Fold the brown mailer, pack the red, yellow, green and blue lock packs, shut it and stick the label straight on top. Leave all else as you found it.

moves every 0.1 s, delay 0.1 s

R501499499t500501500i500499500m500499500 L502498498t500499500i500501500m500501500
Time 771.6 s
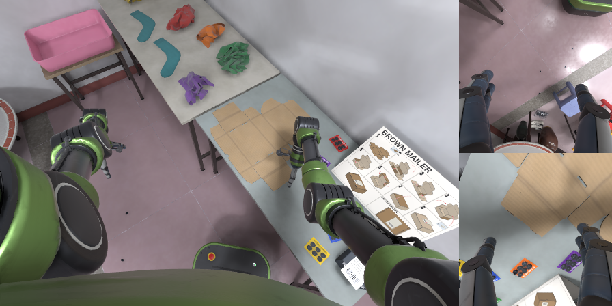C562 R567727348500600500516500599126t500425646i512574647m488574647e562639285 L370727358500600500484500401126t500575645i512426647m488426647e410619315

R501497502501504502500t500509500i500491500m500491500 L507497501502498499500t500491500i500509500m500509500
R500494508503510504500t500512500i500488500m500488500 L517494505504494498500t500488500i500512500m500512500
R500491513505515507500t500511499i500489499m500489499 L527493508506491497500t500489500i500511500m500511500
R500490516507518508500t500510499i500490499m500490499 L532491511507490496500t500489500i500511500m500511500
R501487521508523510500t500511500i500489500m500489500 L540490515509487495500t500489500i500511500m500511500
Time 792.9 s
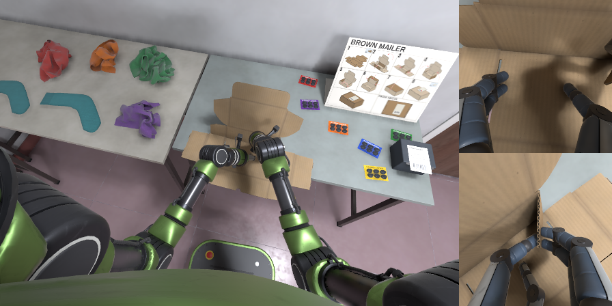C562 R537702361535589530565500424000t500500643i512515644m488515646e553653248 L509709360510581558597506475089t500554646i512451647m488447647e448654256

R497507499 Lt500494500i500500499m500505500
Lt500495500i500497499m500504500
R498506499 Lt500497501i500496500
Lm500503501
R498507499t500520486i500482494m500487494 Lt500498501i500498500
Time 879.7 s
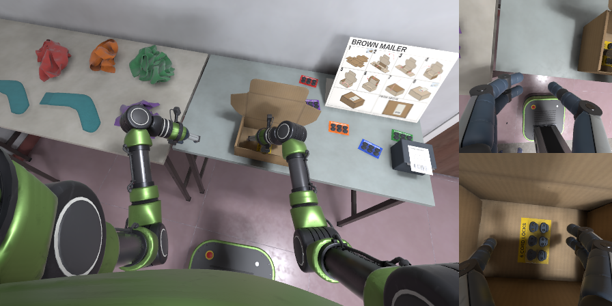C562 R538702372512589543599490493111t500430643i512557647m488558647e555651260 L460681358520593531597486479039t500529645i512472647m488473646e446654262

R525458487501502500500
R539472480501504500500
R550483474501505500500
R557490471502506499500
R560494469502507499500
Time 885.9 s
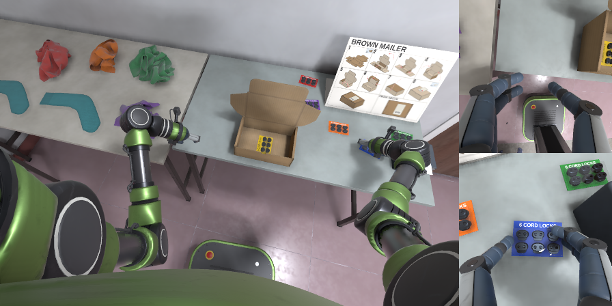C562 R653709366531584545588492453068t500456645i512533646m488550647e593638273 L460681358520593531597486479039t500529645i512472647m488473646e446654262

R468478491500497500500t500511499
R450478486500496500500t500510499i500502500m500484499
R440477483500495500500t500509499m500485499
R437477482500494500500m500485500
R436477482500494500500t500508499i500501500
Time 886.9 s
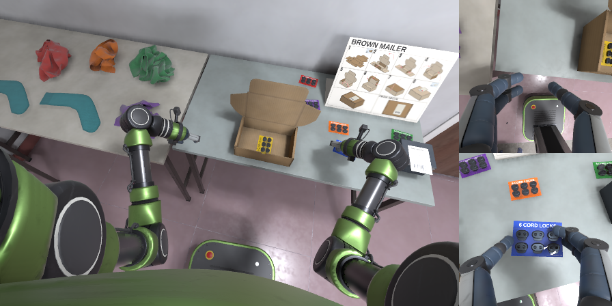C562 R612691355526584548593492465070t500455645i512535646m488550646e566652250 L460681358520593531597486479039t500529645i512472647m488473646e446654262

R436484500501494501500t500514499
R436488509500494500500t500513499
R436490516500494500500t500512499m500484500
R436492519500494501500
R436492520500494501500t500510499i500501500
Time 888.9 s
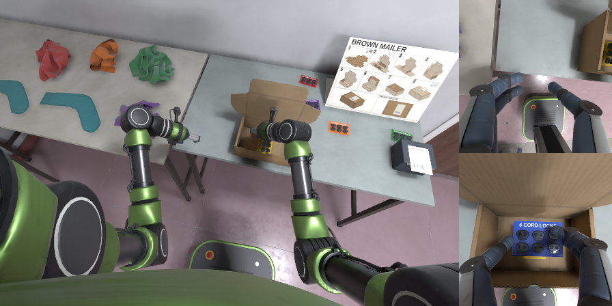C562 R538687372514583553599492487068t500456645i512533646m488551647e555652254 L460681358520593531597486479039t500529645i512472647m488473646e446654262

R500543498t500508500
R500543498t500509499m500482499
R500533498t500510499i500499500m500481499
R500522498t500512499
hold
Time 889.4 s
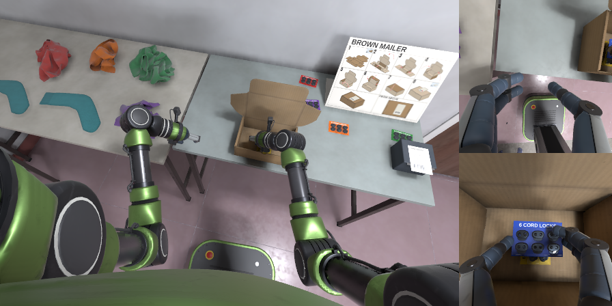C562 R538703371514584553599492487069t500456645i512535646m488550647e555652253 L460681358520593531597486479039t500529645i512472647m488473646e446654262

R500504499t500511499m500483499
Rm500484499
Rt500510499
Rt500509500i500501500m500485500
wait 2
Rm500482499
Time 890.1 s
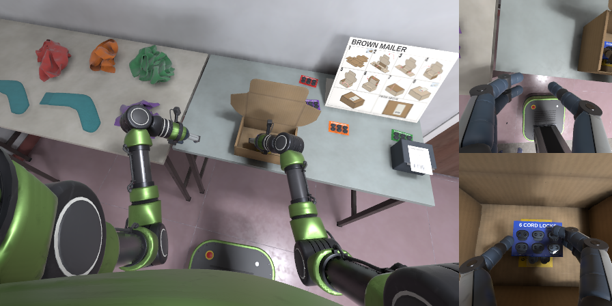C562 R538706371514583553599492487069t500456645i512534646m488551646e555652253 L460681358520593531597486479039t500529645i512472647m488473646e446654262

R501499499t500510499
Rt500511499i500499500m500481499
hold
Rm500482499
Rm500484500
hold
Rt500510499i500501500m500485500
Rt500505500m500492500
Rt500499500i500499500m500499500
Rt500498500i500501500m500501500
Rt500497500i500503500m500502500
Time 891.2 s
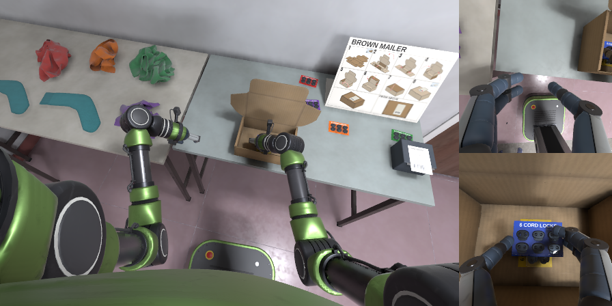C562 R538706371514583553599492487070t500456645i512534646m488552646e555652253 L460681358520593531597486479039t500529645i512472647m488473646e446654262

Rt500497500i500505500m500503500
Rt500492500i500513500m500507500
Rt500488500i500521500m500512500
Rm500508500
Ri500511500m500501500
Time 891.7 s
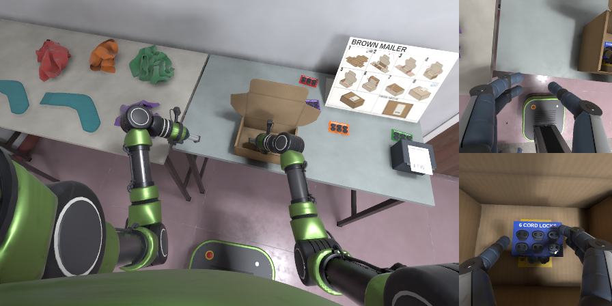C562 R538706371514583553599492487089t500447645i512547646m488560647e555652253 L460681358520593531597486479039t500529645i512472647m488473646e446654262

Rm500496500
R500490499m500495500
R500474499
R502457498
R504447497500500501500
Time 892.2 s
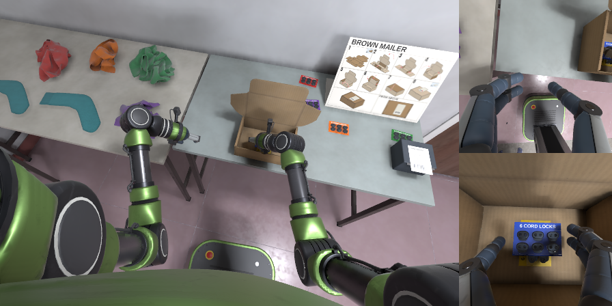C562 R538703371514584553599492487099t500441645i512557646m488559646e555652253 L460681358520593531597486479039t500529645i512472647m488473646e446654262

R513449493499502501500
R525459488499504502500
R539473482498507503500
R550485477498509505500
R558493474498511505500
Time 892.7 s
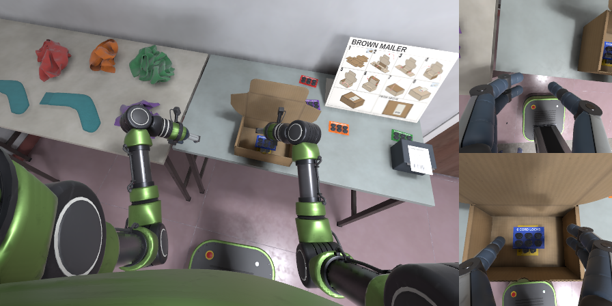C562 R546684368514584552598494483099t500441645i512557646m488558646e556653251 L460681358520593531597486479039t500529645i512472647m488473646e446654262

R561497472498511505500
R562498472498511505500
R562498472498511505500
R562499471497512505500
R561498472497512505500
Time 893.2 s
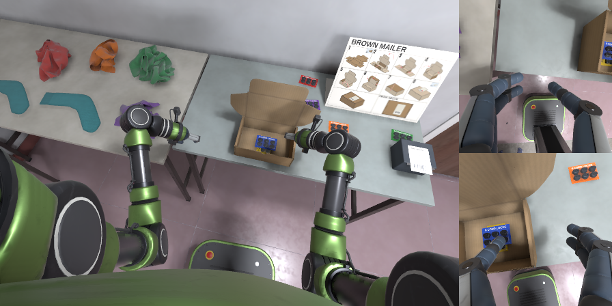C562 R571682357514587547595502468099t500441645i512557646m488558646e558654243 L460681358520593531597486479039t500529645i512472647m488473646e446654262

R561498472497512505500
R562498472498511504500
R562498471498511504500
R562499471498511505500
R562498472497511505500
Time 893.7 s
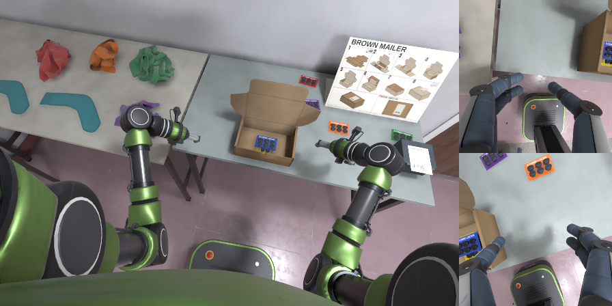C562 R598682345515590542588508452099t500441645i512557646m488558646e561654242 L460681358520593531597486479039t500529645i512472647m488473646e446654262

R562498472497512505500
R561498472497512504500
R561498472497512505500
R550498476498509504500
R531498485
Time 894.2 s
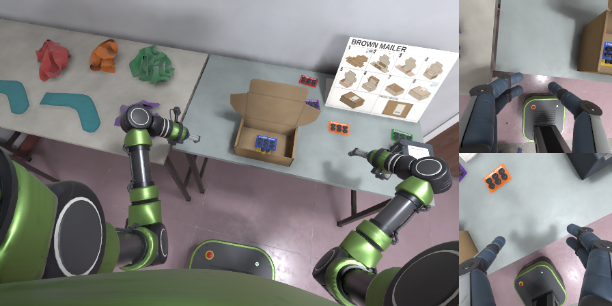C562 R625681333514592536577513438099t500441645i512557646m488558646e568653246 L460681358520593531597486479039t500529645i512472647m488473646e446654262

R512499493
hold
hold
hold
hold
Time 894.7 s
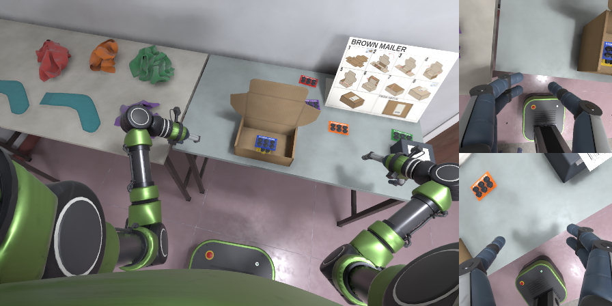C562 R633681329513593534574514434099t500441645i512557646m488558646e572652247 L460681358520593531597486479039t500529645i512472647m488473646e446654262

hold
B503498502
B512492506
B525485512
B537478518
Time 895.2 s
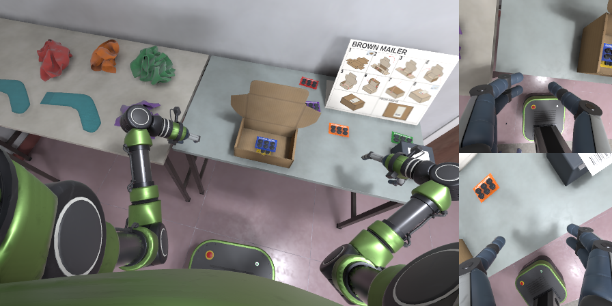C562 R633680330514593535574513434099t500441645i512557646m488558646e572652248 L461681359520593531597486479039t500529645i512472647m488473646e447654263

B545473523
B550470525
B550470525
B546472523
B538477519
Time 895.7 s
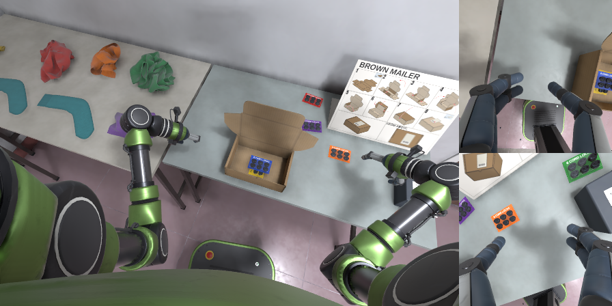C562 R632682329513593534574513434099t500441645i512557646m488558646e569652244 L460681358519593531597487479039t500529645i512472647m488473646e443654260

B528483514
B515491508
hold
hold
hold
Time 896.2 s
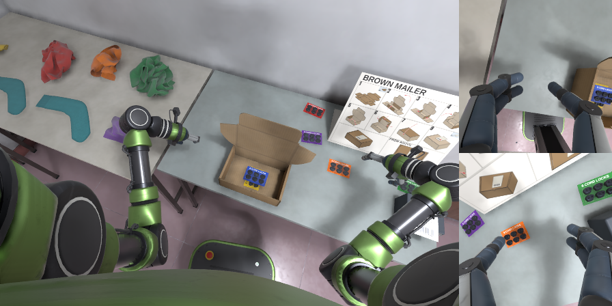C562 R632681328513593534574513434099t500441645i512557646m488558646e570652246 L459681357520593531597486479039t500529645i512472647m488473646e445654261

hold
hold
hold
hold
hold
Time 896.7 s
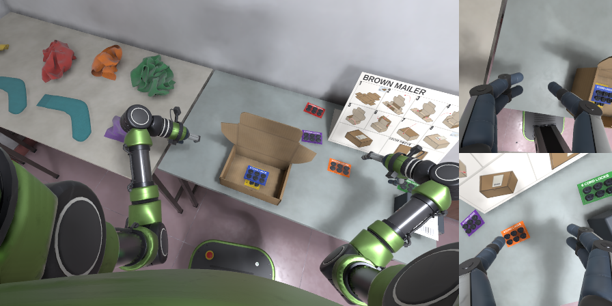C562 R632681329513593534574513434099t500441645i512557646m488558646e571652247 L460681358520593531597486479039t500529645i512472647m488473646e445654262

hold
hold
hold
hold
R518506497500497498500
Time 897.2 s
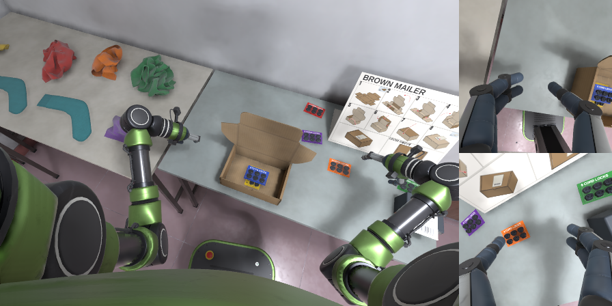C562 R632681329513593534574513434099t500441645i512557646m488558646e572652247 L460681358520593531597486479039t500529645i512472647m488473646e446654262

R536513494500493495500
R550518492499490493500
R554519492499489492500
R555519492499490492500
R555519492499490492500
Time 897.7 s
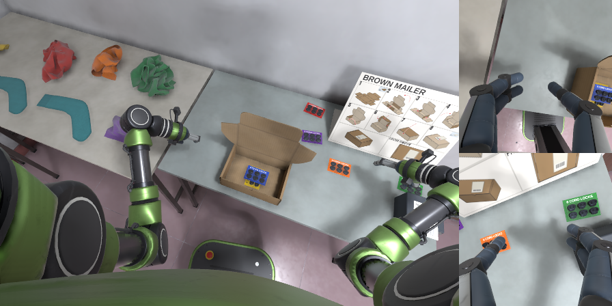C562 R652688327517592536583506445099t500441645i512557646m488558646e584648252 L460681358520593531597486479039t500529645i512472647m488473646e446654262

R554518492499490492500
R554518491499490493500
R554518491499490492500
R551517492499490493500
R535512494499493495500
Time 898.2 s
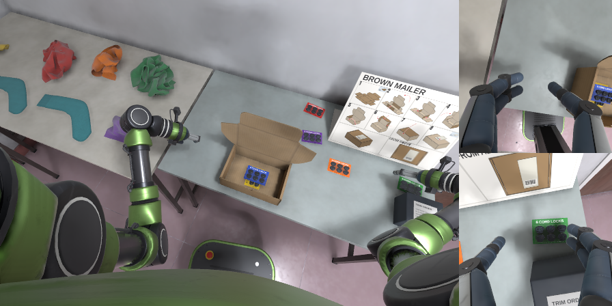C562 R673696324521590537590497457099t500441645i512557646m488558646e598641257 L460681358520593531597486479039t500529645i512472647m488473646e446654262

hold
R504500498500499498500
R499498499
hold
hold
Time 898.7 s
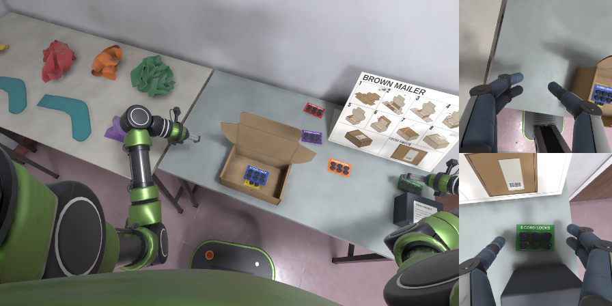C562 R680698323523590538592493461099t500441645i512557646m488558646e606636259 L460681358520593531597486479039t500529645i512472647m488473646e446654262

hold
hold
R499499500
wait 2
R499514499
R499528498500499500500
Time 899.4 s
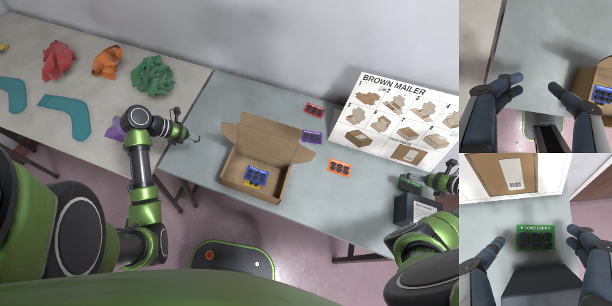C562 R680699323523590538592493461099t500441645i512557646m488558646e606636259 L460681358520593531597486479039t500529645i512472647m488473646e446654262

R499532497
R500525498
R500513498
R499505499
hold
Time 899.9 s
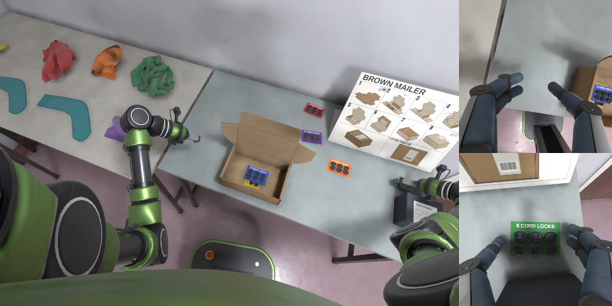C562 R680709323522590538592493462099t500441645i512557646m488558646e609634260 L460681358520593531597486479039t500529645i512472647m488473646e445654262

hold
hold
hold
Rt500510500i500491500m500491500
Rt500513500i500487500m500488500
Rt500513500i500487500m500488500
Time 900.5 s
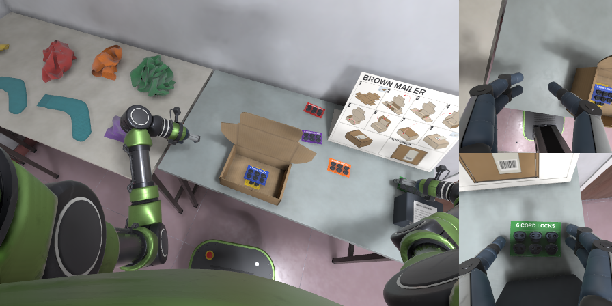C562 R680710323522590538592494462091t500445645i512553646m488554647e609634260 L460681358520593531597486479039t500529645i512472647m488473646e446654262

Rt500502500i500499500m500499500
Rt500505500i500498500m500496500
Rt500511500i500495500m500492500
Rt500515500i500490500m500488500
hold
Rt500515499i500492499m500484499
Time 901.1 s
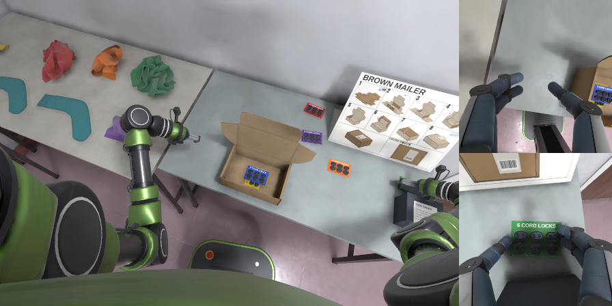C562 R680710323522590538592494462074t500453645i512542646m488549646e609634260 L460681358520593531597486479039t500529645i512472647m488473646e446654262

Rt500515499i500493499m500482499
Rm500481499
Ri500496500
R499496499
R499489499
R490481505500500500500
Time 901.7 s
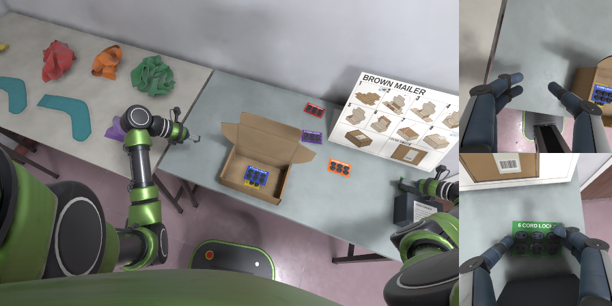C562 R680709323522590538592494462070t500455645i512536646m488549646e609634260 L460681358520593531597486479039t500529645i512472647m488473646e446654262

R475473514500500502500
R460470521500501503500m500484500
R451468525500501503500
R447470524499501503500t500512499i500501500m500484499
R445473520498501504500t500510499i500501500m500484499
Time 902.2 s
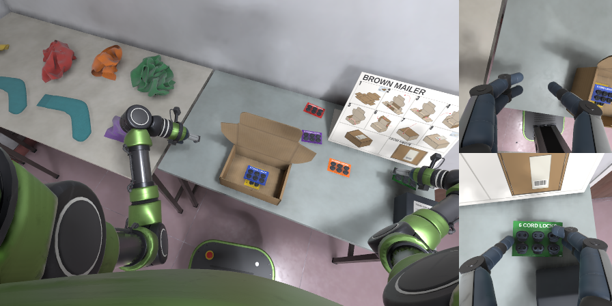C562 R667698330520590538592496461068t500456645i512534646m488551647e599640259 L460681358520593531597486479039t500529645i512472647m488473646e446654262

R443478510495503505500
R441484498492504506500t500509500
R438489489489505506500
R437491484488505506500
R437492482488506505500t500510499m500482499
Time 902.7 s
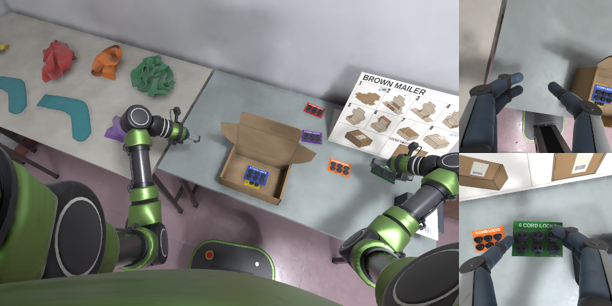C562 R639690331514596525590498456069t500456645i512534646m488550646e580649255 L460681358520593531597486479039t500529645i512472647m488473646e446654262

R437492481489507504500t500511499i500499500m500481499
R436491481493508499500
R436488482499510492500t500512499
R435484482504508488500t500511499m500482499
R436481482506505489500m500483500
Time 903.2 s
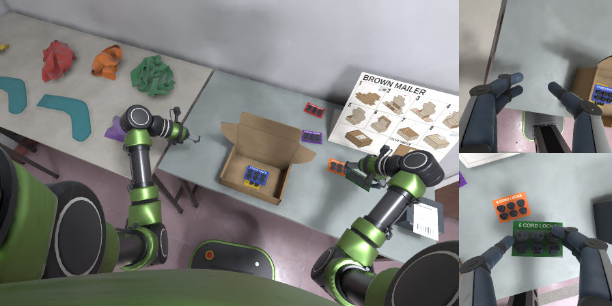C562 R615687323520597514584491446069t500456645i512534646m488550646e566653245 L460681358520593531597486479039t500529645i512472647m488473646e446654262

R437479483505498492500m500484500
R439478485503491497500
R440478487502486501500t500509499i500501500
R440478489501484504500
R440479494502484506500
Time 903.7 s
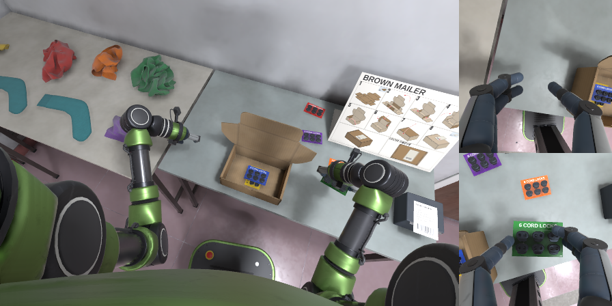C562 R588677317526594522587487452069t500456645i512534646m488551647e551654227 L460681358520593531597486479039t500529645i512472647m488473646e446654263

R440480501503484508500m500482499
R440481508504484510500
R440482513504483512500
R440482516505483513500
R440482517506483514500
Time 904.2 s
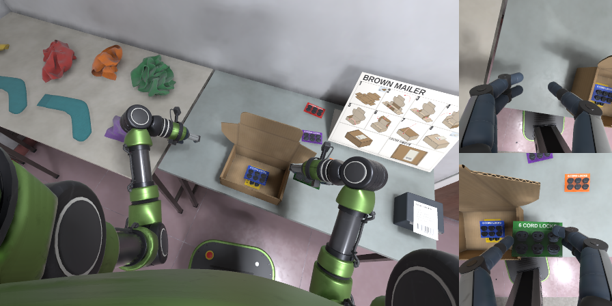C562 R562669320508595531596500474069t500456645i512534646m488550646e552653222 L460681358520593531597486479039t500529645i512472647m488473646e446654263

R450485514505486511500
R470491508
R487496503501496504500
R497499501
hold
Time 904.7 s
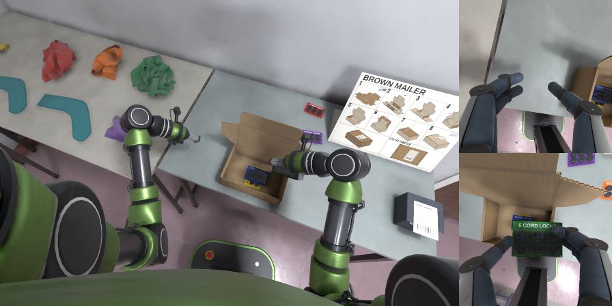C562 R546664324493593535599512488069t500456645i512534646m488550646e555654226 L460681358520593531597486479039t500529645i512472647m488473646e446654262

hold
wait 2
R500502499 L500502499
R500508499e500509500 L500508499e500509500
R500517499e500518500 L500517499e500518500
R500526499e500525499 L500526499e500525500
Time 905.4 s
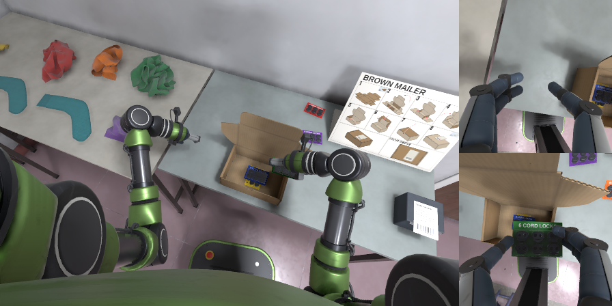C562 R546665324492593535598513488069t500456645i512534646m488550646e555654226 L460681358520593531597486479039t500529645i512472647m488473646e446654262

R500530499e500526498 L500530499e500526499
R500530499e500526497 L500530499e500526499
R500527499e500526498 L500527499e500526500
R500522499e500526501 L500522499e500526501
R500514499e501522504 L500514499e500522502
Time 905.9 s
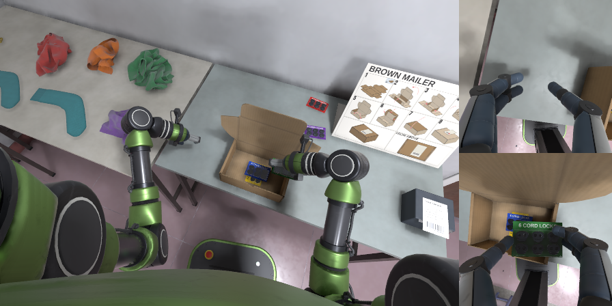C562 R546666324492593535598513488069t500456645i512534646m488550646e555654225 L460683358520593531597486479039t500529645i512472647m488473646e446654262

hold
hold
hold
hold
R480506508502504494500
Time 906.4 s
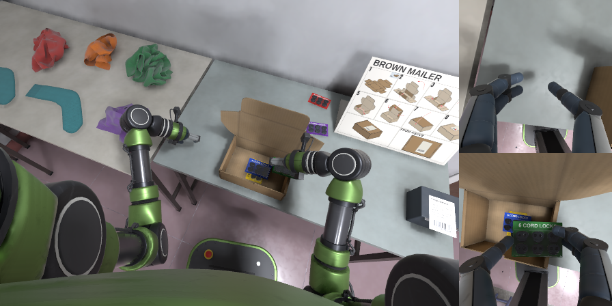C562 R546664324492593535598513489069t500456645i512534646m488550646e555654226 L460681358520593531597486479039t500529645i512472647m488473646e446654262

R460513518504508488500
R445517525505511483500
R444516526506511483500
R459510518505508489500
R478504509
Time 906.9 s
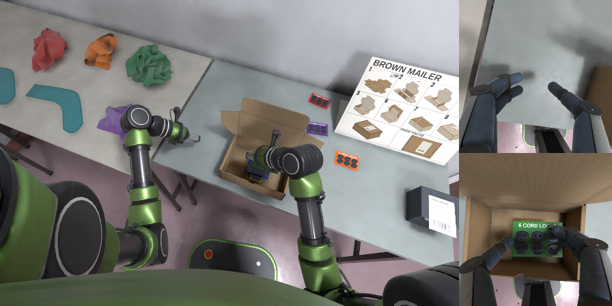C562 R529670333514591539597495477069t500456645i512534646m488550646e558654229 L460681358520593531597486479039t500529645i512472647m488473646e446654262

R493501502502501499500
hold
hold
hold
hold
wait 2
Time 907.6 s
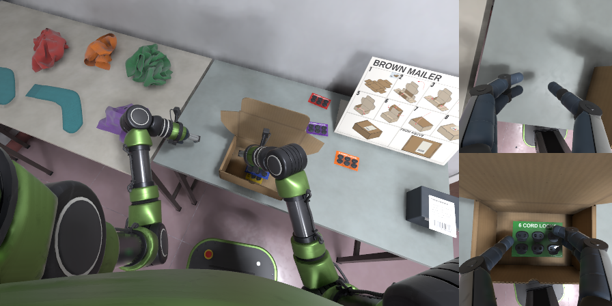C562 R526671334517590541597493475069t500456645i512534646m488550646e558654231 L460681358520593531597486479039t500529645i512472647m488473646e446654262

hold
R501515499
R501531499
R501539499500501500500
R501537499
R500527499
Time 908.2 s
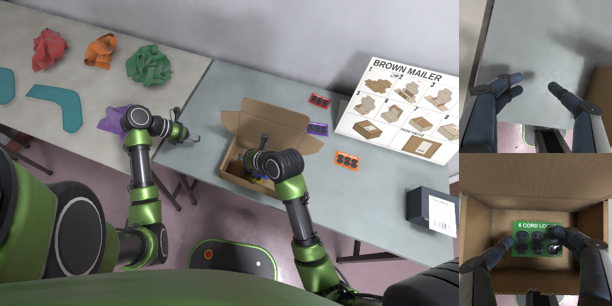C562 R526679334517590541596493474069t500456645i512534646m488550646e559654229 L460681358520593531597486479039t500529645i512472647m488473646e446654262

R500518499
R500509499
hold
R500501499
hold
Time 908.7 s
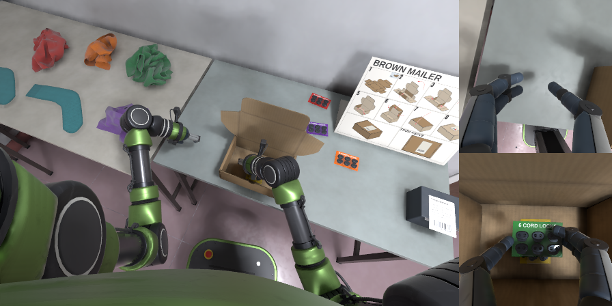C562 R526687334517590541596493474069t500456645i512535646m488550646e559654227 L460681358520593531597486479039t500529645i512472647m488473646e446654262

hold
Rt500505500m500491500
Rt500499500m500500501
Rt500498500i500502500m500501500
Rt500497500i500503500m500502500
Rt500497500i500505500m500503500
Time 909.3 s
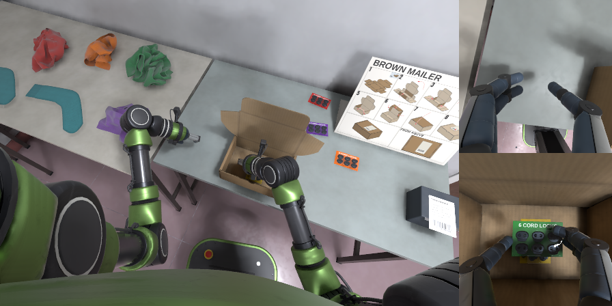C562 R526687334517589541596493474072t500454645i512535646m488552647e559654227 L460681358520593531597486479039t500529645i512472647m488473646e446654263

Rt500493500i500514501m500507500
Rt500488500i500526500m500514500
Ri500527499m500510500
Ri500512499m500503499
Rt500498500i500501500m500496500
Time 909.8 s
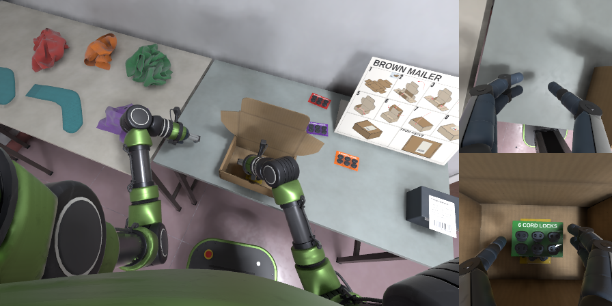C562 R526687334517590541596493474104t500442645i512561646m488565647e559654226 L460681358520593531597486479039t500529645i512472647m488473646e446654262

R501489498501501503500i500496501m500494500
R503473497503502508500m500495500
R507456496506504515500
R512444494508505521500i500499500
R522442492508505523500
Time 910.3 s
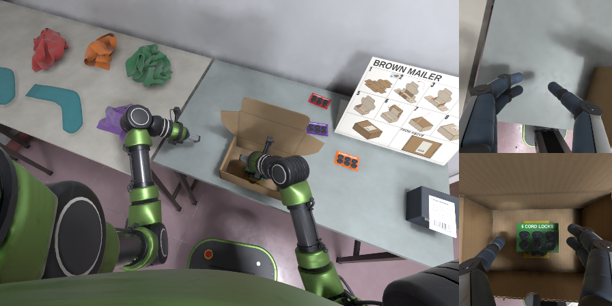C562 R527677334508589544596506471100t500441645i512559647m488558646e560653224 L460681358520593531597486479039t500529645i512472647m488473646e446654262

R534445491505504520500
R545452490502503515500
R552455490499502512500
R555458490498501511500
R556458489498501510500
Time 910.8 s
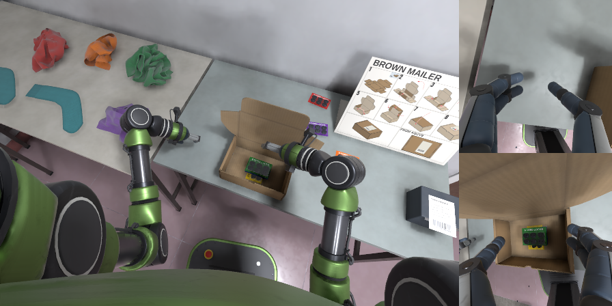C562 R543655330487586549589532467100t500441645i512558647m488558646e555653221 L460681358520593531597486479039t500529645i512472647m488473646e446654263

R557459489497501510500
R557459489497501509500
R557460491497501509500
R556462494497501509500
R553469506498503508500
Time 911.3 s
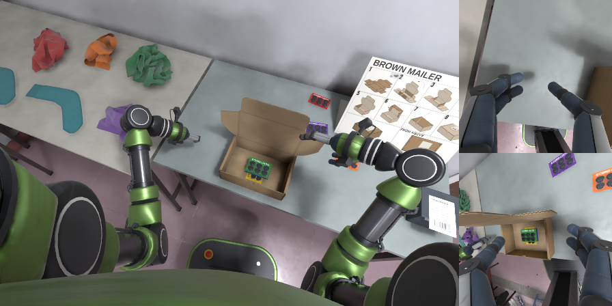C562 R567637326474585546582544465100t500441645i512558647m488558646e558654238 L460681358520593531597486479039t500529645i512472647m488473646e446654262

R547480523500505507500
R540490540501507505500
R534498551502508503500
R525504558503508500500
R513511562502505498500
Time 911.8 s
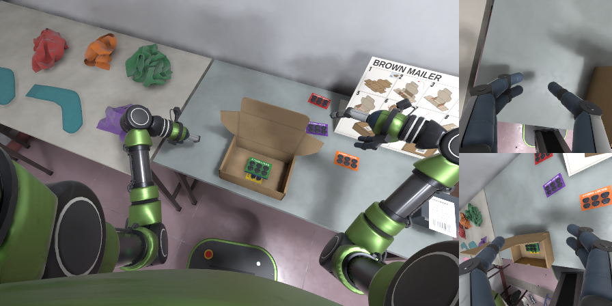C562 R585631340470582549575552459100t500441645i512558647m488558646e572651254 L460681358520593531597486479039t500529645i512472647m488473646e446654262

R502516564502503495500
R495519565501501494500
R491521565501500493500
R490522565501500493500
R490522565501500492500
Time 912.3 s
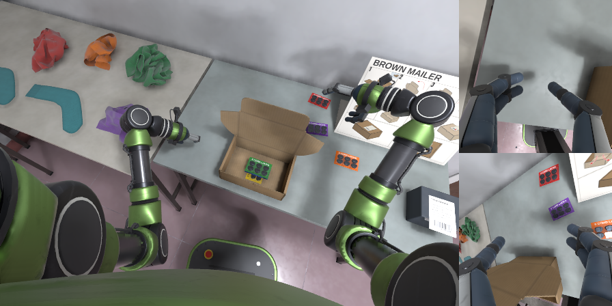C562 R586639367477583550577547457100t500441645i512558647m488558646e575647267 L460681358520593531597486479039t500529645i512472647m488473646e446654262

R490522565501500492500
R490522565501500492500
R490522565501499493500
R491522564501499492500
R493523562501499492500
